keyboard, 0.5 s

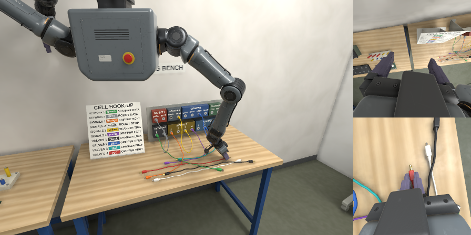R 327 697 1014, 50 85 17, 32 0 -95, 13. L -681 30 1106, 2 99 10, 100 -2 0, 94. Base. Camera 714, 0 38 93, 100 0 0

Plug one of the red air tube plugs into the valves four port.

R> d4 r38 w18 q9 x13
